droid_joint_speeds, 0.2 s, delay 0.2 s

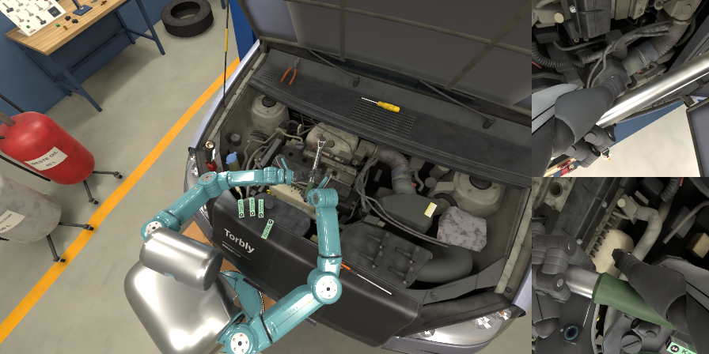R joints 105 20 -69 67 -81 84 -44, 628 -10 1046, 4 92 -39, 12 -39 -91, 0, tips 65 96 80, 22 49 86, 5 40 73. L joints 85 15 -63 74 -125 19 21, 740 -51 1105, 63 -55 55, -28 49 82, 0, tips 64 -96 80, 23 -39 59, 6 -38 55. Torso joints 205. Base. Camera 247 -279 2006, 30 37 -88, 70 -71 -7

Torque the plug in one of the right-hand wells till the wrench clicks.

[-0.03, 0.02, 0.00, 0.04, -0.03, -0.05, -0.06, 1.00, 0.000, 0.000, 0.000, 0.000, 0.000, 0.000, 0.000, 0.000, 0.000, 0.02, 0.03, -0.06, 0.00, 0.06, -0.06, -0.07, 1.00, 0.000, 0.000, 0.000, 0.000, 0.000, 0.000, 0.000, 0.000, 0.000, 0.000, 0.000, 0.000, 0.00]
